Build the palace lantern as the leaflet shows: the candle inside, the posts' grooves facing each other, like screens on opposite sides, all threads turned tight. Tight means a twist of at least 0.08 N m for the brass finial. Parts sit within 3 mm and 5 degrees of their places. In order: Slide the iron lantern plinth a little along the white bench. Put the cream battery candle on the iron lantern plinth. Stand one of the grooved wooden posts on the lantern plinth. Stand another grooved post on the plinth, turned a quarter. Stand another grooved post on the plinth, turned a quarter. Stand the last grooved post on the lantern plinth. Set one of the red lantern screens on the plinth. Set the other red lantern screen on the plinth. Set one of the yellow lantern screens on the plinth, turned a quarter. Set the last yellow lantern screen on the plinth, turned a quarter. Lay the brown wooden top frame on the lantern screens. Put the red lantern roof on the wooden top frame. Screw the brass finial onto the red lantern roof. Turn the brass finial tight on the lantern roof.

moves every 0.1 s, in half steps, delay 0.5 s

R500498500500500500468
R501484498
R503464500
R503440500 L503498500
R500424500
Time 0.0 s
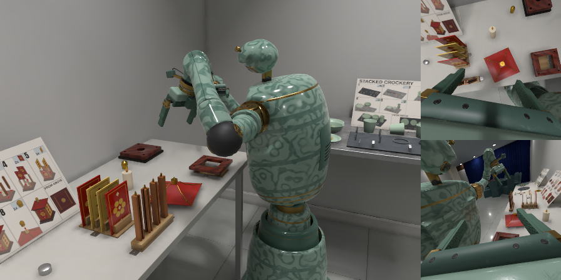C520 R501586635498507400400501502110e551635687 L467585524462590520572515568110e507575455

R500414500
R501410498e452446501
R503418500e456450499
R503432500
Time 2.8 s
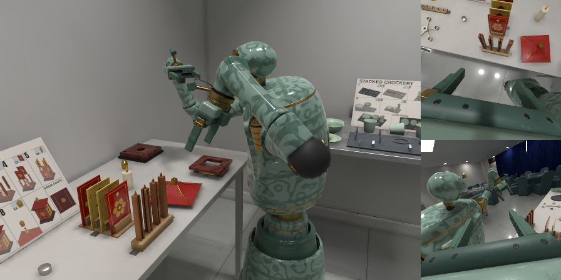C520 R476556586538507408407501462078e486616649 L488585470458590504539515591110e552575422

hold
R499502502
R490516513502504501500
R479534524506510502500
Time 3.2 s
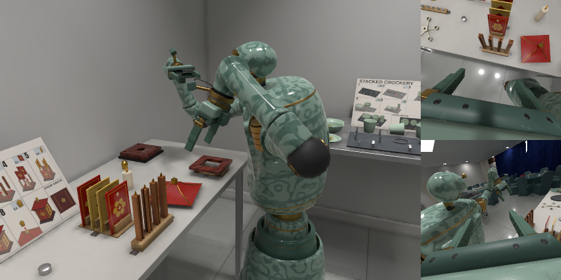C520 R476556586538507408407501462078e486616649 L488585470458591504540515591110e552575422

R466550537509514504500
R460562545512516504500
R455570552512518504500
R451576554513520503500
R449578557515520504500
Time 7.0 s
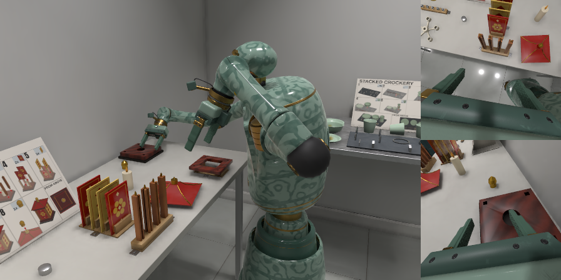C520 R417654645466557425409501542078e507624671 L488585471458591504540515591110e552575422

hold
hold
hold
hold
hold
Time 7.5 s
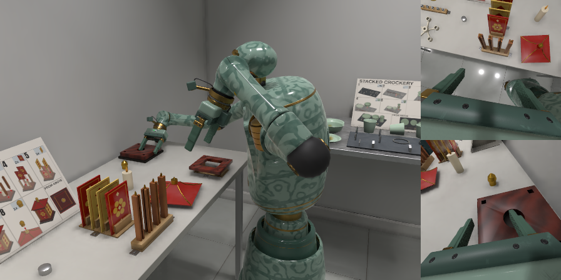C520 R416657644466557425409501542078e506625669 L488585471458591504540515591110e552575422

R500498500500500500460
R500498500500500500460
R503498500500500500460
R499498502502500501490
R499498502502500501490
R499498502500500503490
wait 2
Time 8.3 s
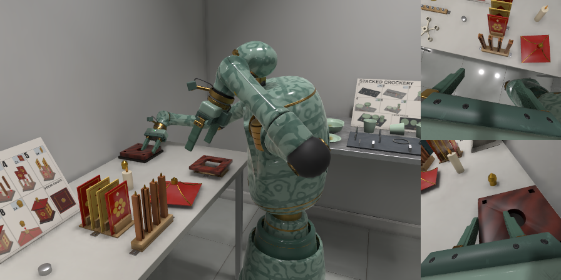C520 R417657644466557425409501542053e506625669 L488585470458590504540515591110e552575422

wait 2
R502498501
R506498499
R510498497
R514498495
R518498493
R520498490500500500500
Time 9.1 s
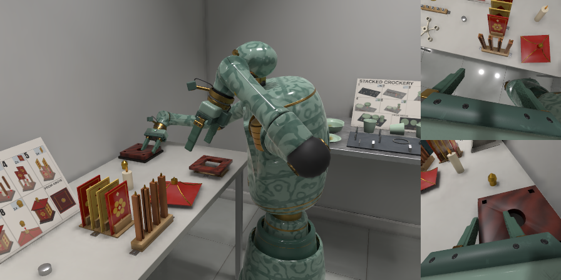C520 R417657644466557425409501542053e506625669 L488585470458590504540515591110e552575422

R503496500500500500500
hold
hold
hold
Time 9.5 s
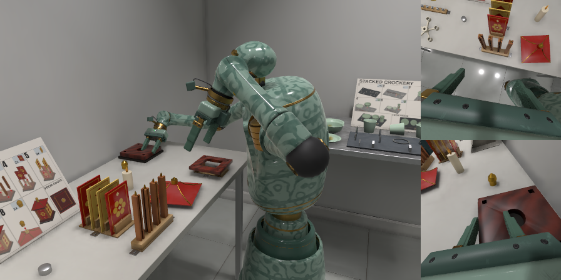C520 R417657644466557425409500542053e507626670 L487586471458591504540515591110e552575422

hold
hold
R500498500
R503496500
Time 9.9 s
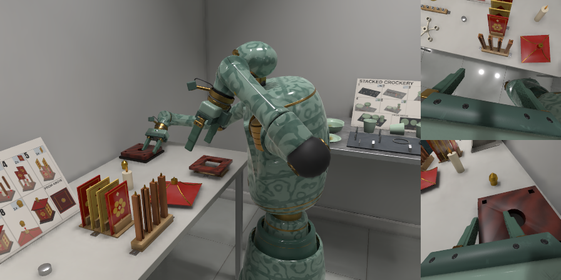C520 R418657643465557426410500543053e508627670 L488585470458590504540515591110e552575422

R507496498
R512496494
R515496494
R519496492
R520496490
R521494489
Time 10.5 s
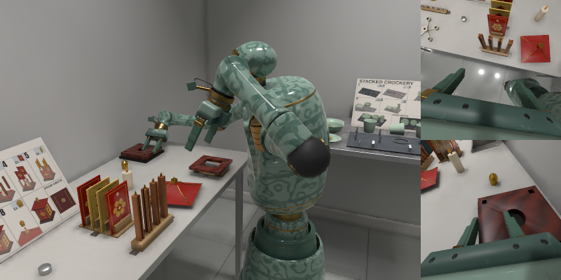C520 R418657643465557426410500543053e508627670 L488585471458591504540515591110e552575422

R521494489
R524494488
R524494488
R521494489
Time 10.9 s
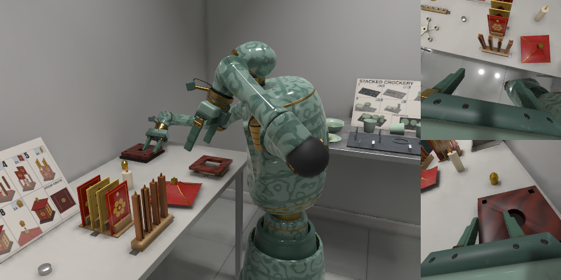C520 R419657643465558426410500543053e509627671 L488586471458591504540515591110e552575422

R521494489
R521494489
R523494487
R523494487
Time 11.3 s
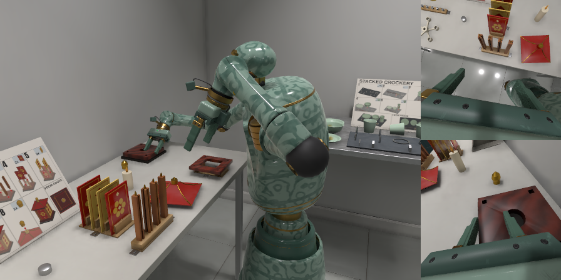C520 R421657642464558427410500543053e512629672 L487586471458591504540515591110e552575422

R523496487
R520496487
hold
hold
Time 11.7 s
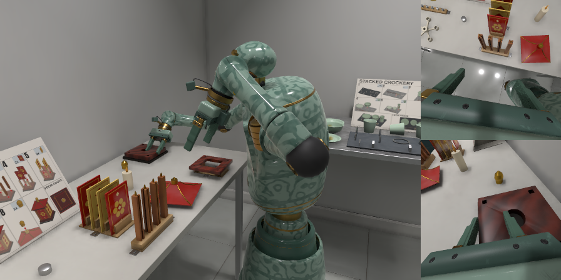C520 R423657641464558427410500543053e514630673 L487586471458591504540515591110e552575422

R510496493
R503498500500500500500
hold
hold
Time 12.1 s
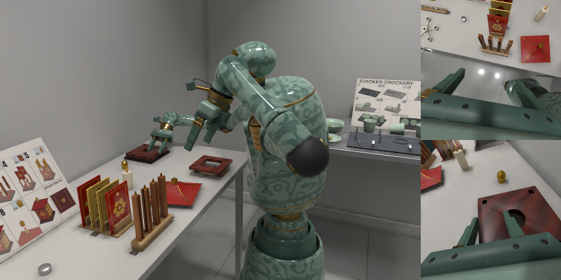C520 R425657640464558426410500543053e517631673 L488585471458591504540515591110e552575422

hold
hold
R500498500
hold
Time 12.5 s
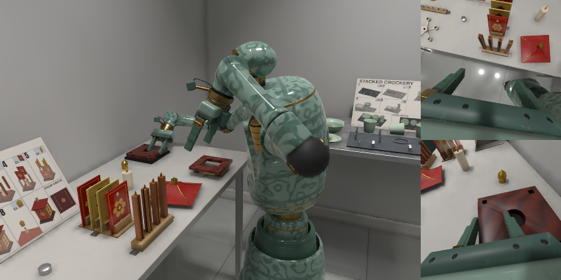C520 R425657640464557426410500544053e517631673 L488585471458591504540515591110e552575422

hold
hold
R502498501500500500525
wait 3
R504492501500498500500
R511474506
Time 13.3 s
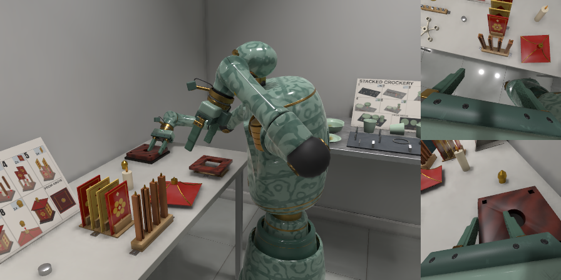C520 R425657640464557426410500544053e517631673 L488585471458591504540515591110e552575422

R516454512498498499500
R518436519498500499500
R516432502497506498500
R512442459494516498500
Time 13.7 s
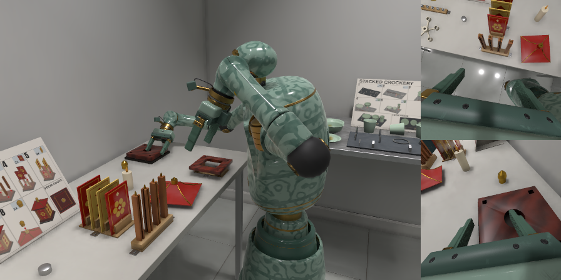C520 R425657640464557426410500544078e517631673 L488585471458591504540515591110e552575422

R505460418491522496500e515536481
R499474396488522496500e504548465
R493480391490520497500e490542457
R489480393492514497500e477532455
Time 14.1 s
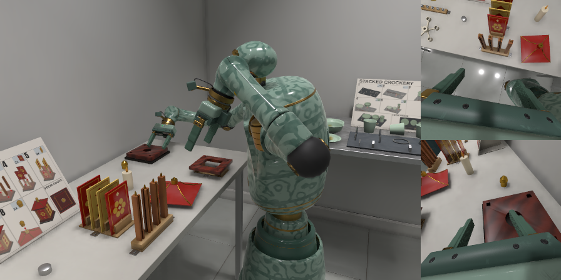C520 R428649642465557426410500543078e518628677 L488585471458591504540515591110e552575422

R486476393494506498500
R482476393497498498500
R477480392501492498500
R473488394503488500500
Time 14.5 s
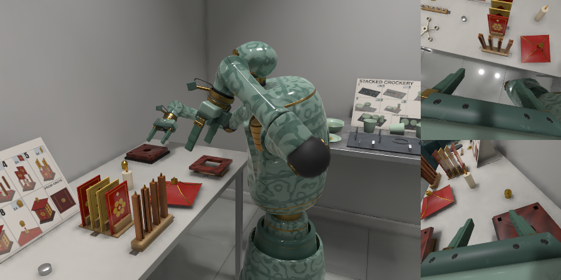C520 R429640629457554428416505554078e521633674 L488585470458591504539515591110e552575422

R472500395506484502500e439492435
R472512395509484504500
R474518399510486507500
R477518409508490506500
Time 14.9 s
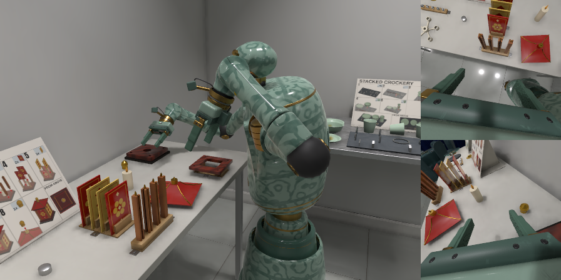C520 R426635606454552428420509559078e513637665 L488585471458591504540515591110e552575422

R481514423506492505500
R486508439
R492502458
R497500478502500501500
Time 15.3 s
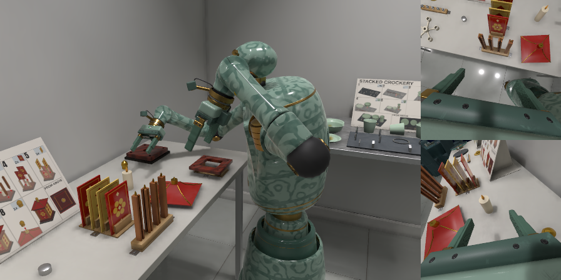C520 R420635584461555426414506550078e500635652 L488585471458591504540515591110e552575422

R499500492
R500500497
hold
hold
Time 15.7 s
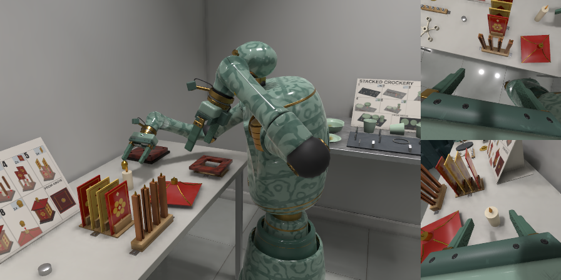C520 R415638567463557426411501545078e493633642 L488586470458591504540515591110e552575422

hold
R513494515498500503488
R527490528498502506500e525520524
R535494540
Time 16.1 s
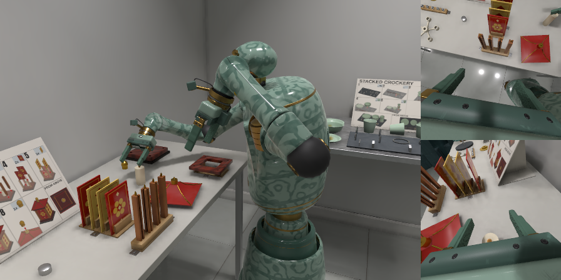C520 R415638564463557427411501545078e492632639 L488585470458591504540515591110e552575422

R537502541500500500500
R531504539501500498500
R524506531502500497500
R515504519
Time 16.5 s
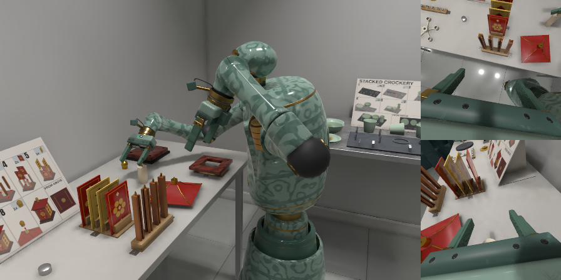C520 R415638565463557427411500545072e493633640 L488586470458591504540515591110e552575422

R507502510
hold
hold
hold
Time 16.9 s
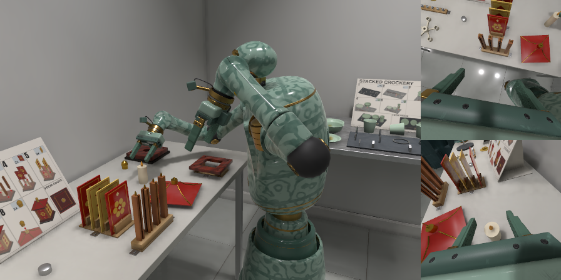C520 R422637573461556427411499546066e499637648 L488585471458591504540515591110e552575422

R502522497
R502548494
R500564487
R496562482501502498500
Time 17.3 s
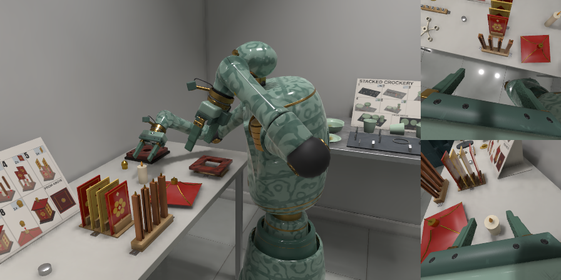C520 R424638576462557427411500546066e501637650 L488585470458591504540515591110e552575422

R494548478
R491530478500500500500
R494514485
hold
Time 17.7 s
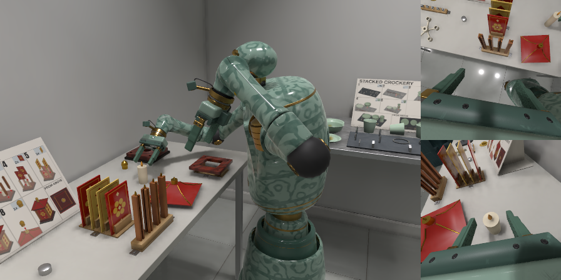C520 R424645575462557427411500546066e503639650 L488585470458591504540515591110e552575422

hold
hold
R502500501500500500460
R502500501500500500460
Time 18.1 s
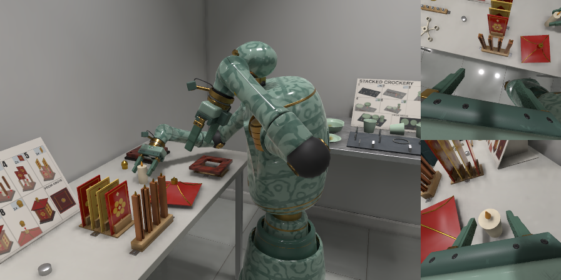C520 R423654571462558427411500546066e504642646 L488585470458591504540515591110e552575422

R500498500500500500460
R500498500500500500462
hold
hold
hold
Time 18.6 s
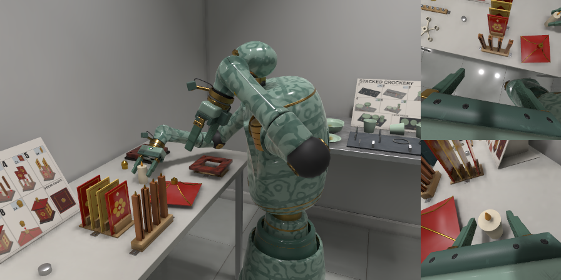C520 R423654570462558428411500546060e504642645 L488585470458591504540515591110e552575422

hold
R502480501e498498496
R502462504
R500452523500502500500
R498458549500506500500
R498470579500508500500
R497482599500510500500
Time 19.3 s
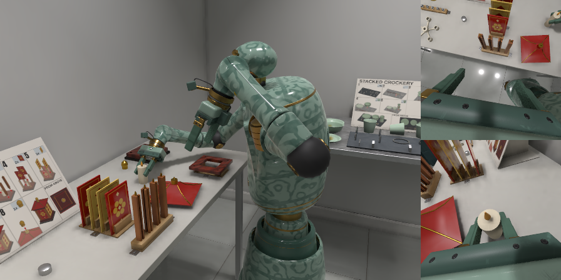C520 R423654570462558428411500546038e504642645 L488585470458591504540515591110e552575422

R498482607500510500500
R498474607500510500500e527486553
R498460602500510500500
R496450598500508500500
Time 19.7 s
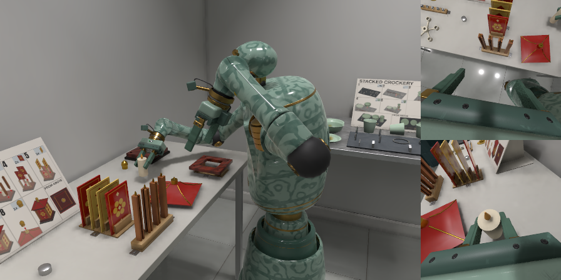C520 R422646575461558428412500548038e503639648 L488586470458591504540515591110e552575422

R495442595499508502500
R498442594499508502500
R499456597500510500500
R498478602500510500500e522478534
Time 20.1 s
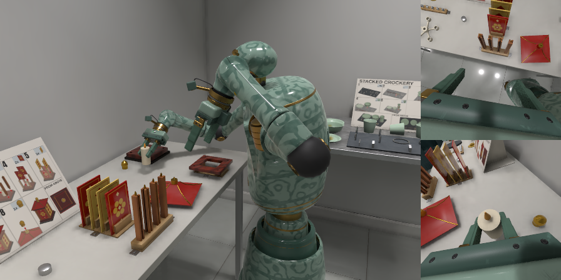C520 R422641596456558431416500555038e508637660 L488585471458590504540515591110e552575422

R497512599500510500500e529496525
R497544593500510500500
R497556583500510500500
R498550574501508498500
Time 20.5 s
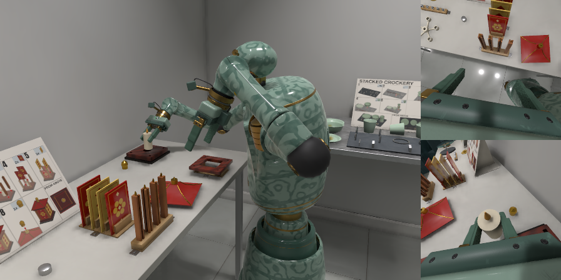C520 R421630617451557434420500560038e511630670 L488585471458590504540515591110e552575422

R499532560501506498500
R499516547502506501500
R500506530
R501502516500502500500
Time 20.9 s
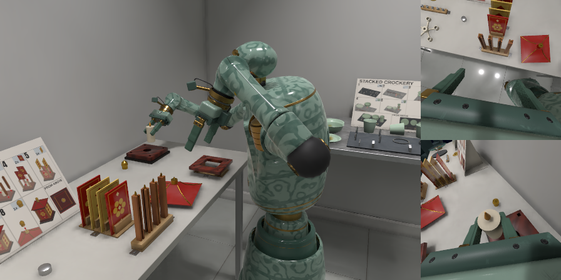C520 R421632637447557437424500565038e517628676 L488585471458590504540515591110e552575422

hold
hold
hold
hold
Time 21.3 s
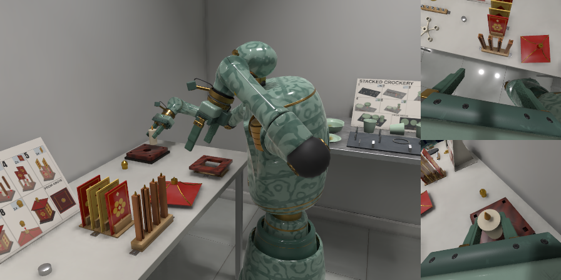C520 R421639650444557440427500569038e521628678 L488585471458590504540515591110e552575422

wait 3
R487500485
R473502472
R465506463503500500500
R468510466
R478516476
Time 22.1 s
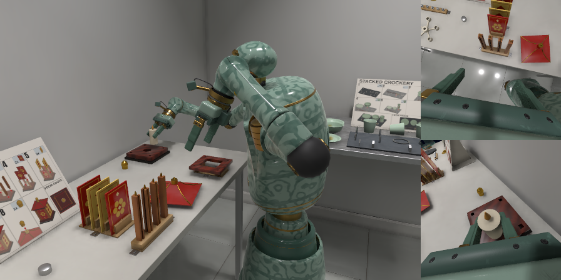C520 R421640652443557441428500569038e521627679 L488585471458591504540515591110e552575422

R490520490
R498514499
hold
hold
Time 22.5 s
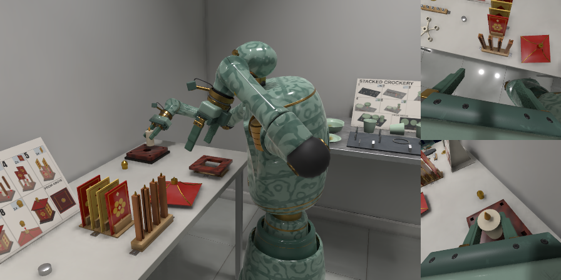C520 R416641648443558441428500569038e517627676 L488585470458591504540515591110e552575422

hold
hold
R500504500
R502508501e500508493
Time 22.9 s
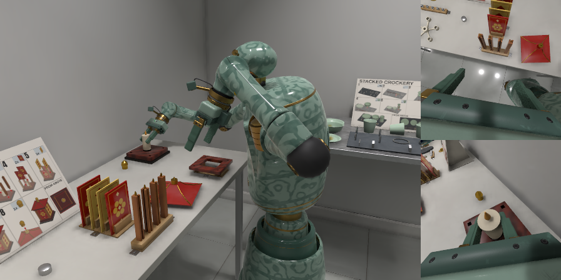C520 R413644644443558442428500569038e514629673 L488585471458591504540515591110e552575422

R503510500
R501510498
R500510500
R500510500
R502510501
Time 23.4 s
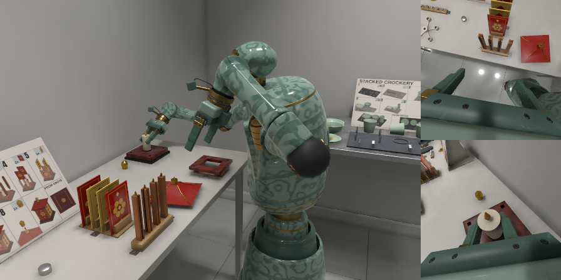C520 R413645644443558442428499569038e514629673 L488585471458591504540515591110e552575422

R502512501
R500512500
R501510498
R501510498
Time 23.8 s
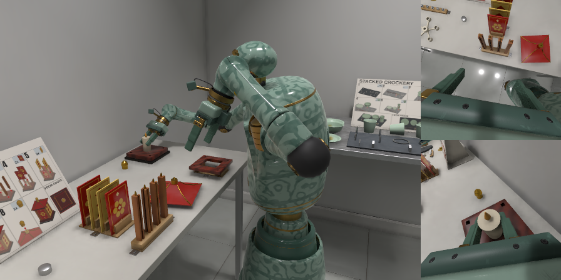C520 R413647644443558442428500569038e515630672 L488585471458591504540515591110e552575422

R503510500
hold
hold
hold
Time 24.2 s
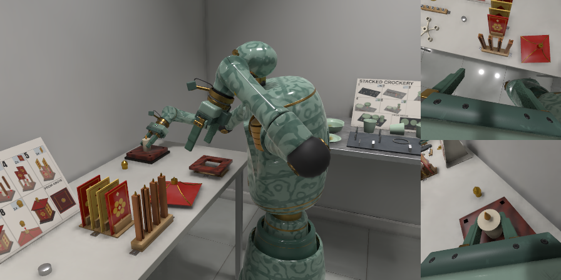C520 R413650644443558442428500570038e515631672 L488585471458591504540515591110e552575422

R500500500500500500500
hold
hold
hold
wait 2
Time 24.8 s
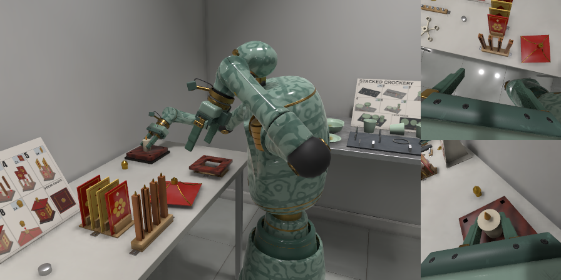C520 R413650644443557441428499570038e515632671 L488585470458590504540515591110e552575422

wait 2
R500498500500500500528
hold
R500498500
hold
R503498502
R513490510501500498500
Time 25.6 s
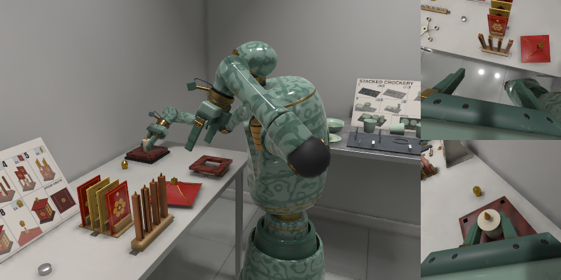C520 R413650644443557441428499570038e515632671 L488585470458590504540515591110e552575422

R523476520
R531458532
R539444538
R548432542
R559426538497498500500
